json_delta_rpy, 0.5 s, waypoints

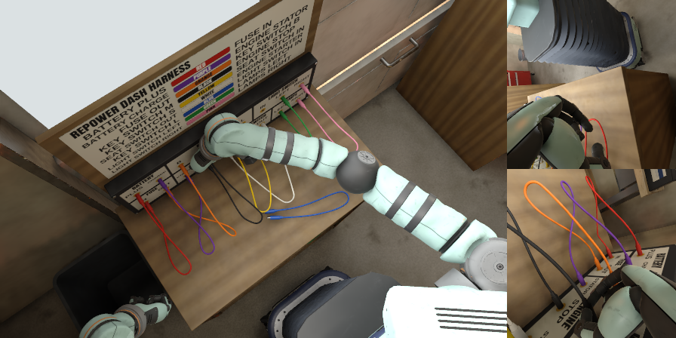R 646 54 120, 37 -28 -89, -1 95 -31, 1, tips 15 27 90, 16 45 92, 6 38 53. L 444 344 144, 60 3 -80, 52 74 42, 10, tips 14 -23 90, 14 -56 91, 5 -36 63. Base. Camera 302 155 1075, 25 -18 -95, -59 -81 0

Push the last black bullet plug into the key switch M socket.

{"right": {"position": {"x": 11.3, "y": -3.2, "z": 0.5}, "rotation": {"roll": -0.1, "pitch": -0.1, "yaw": -0.2}, "grip": 0.00, "thumb": {"thumb_x": 1.1, "thumb_y": 18.4, "thumb_z": -10.7}, "index": {"index_x": 3.8, "index_y": -17.2, "index_z": -14.0}}, "left": {"position": {"x": 1.3, "y": -0.3, "z": -0.5}, "thumb": {"thumb_x": -0.3, "thumb_y": -0.4, "thumb_z": -0.2}, "index": {"index_x": -0.5, "index_y": -0.1, "index_z": 0.0}, "middle": {"middle_x": -0.4, "middle_y": -0.1, "middle_z": 0.0}}, "base": {"forward": 0.1, "left": 0.0, "turn_left": 0.0}}
